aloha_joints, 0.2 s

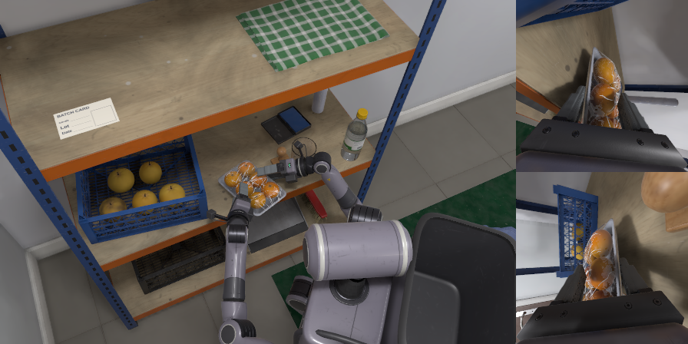R joints -7 28 43 133 -113 76 52, 410 -396 72, 88 27 -38, -24 -42 -87, 62. L joints 64 -15 -67 68 -127 37 72, 463 -292 70, 28 -89 -37, -21 -43 88, 60. Torso joints 78. Camera 168 495 1428, 16 -54 -82, -95 -32 3
[1.110, -0.262, -1.171, 1.192, -2.214, 0.642, 1.248, 0.64, -0.125, 0.485, 0.742, 2.314, -1.965, 1.323, 0.905, 0.66, 0.078]

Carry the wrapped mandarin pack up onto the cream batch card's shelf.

[1.130, -0.269, -1.151, 1.208, -2.198, 0.653, 1.256, 0.63, -0.087, 0.515, 0.735, 2.327, -1.952, 1.339, 0.960, 0.65, 0.078]
